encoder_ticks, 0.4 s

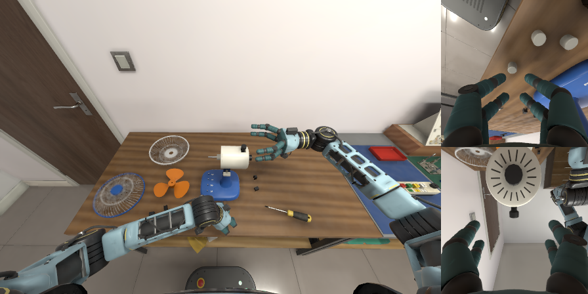R joints 37 51 -40 88 -36 68 4, 497 -129 317, 1 100 -7, -100 1 0, 109, tips 19 -63 131, 19 62 131, -19 62 131, -19 -62 131. L joints 24 26 -70 116 25 -78 -73, 327 -25 52, 20 -31 -93, 84 54 0, 28, tips 19 23 131, 19 -21 131, -19 -17 131, -19 17 130. Torso joints 781. Base. Head 0 47. Camera 133 -2 681, 68 0 -73, 0 -100 0
2470,2628,1594,3044,1642,2818,2097,109,19,-63,131,19,62,131,-19,62,131,-19,-62,131,2322,2346,1248,3368,2336,1166,1219,28,19,23,131,19,-21,131,-19,-17,131,-19,17,130,781,0,0,2048,2047,2582

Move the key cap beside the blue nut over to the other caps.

2471,2629,1595,3045,1643,2818,2097,108,19,-63,131,19,63,131,-19,62,131,-19,-62,132,2197,2462,1383,3486,2192,1045,1569,30,19,23,131,19,-23,131,-19,-22,131,-19,22,130,781,0,0,2048,2047,2582
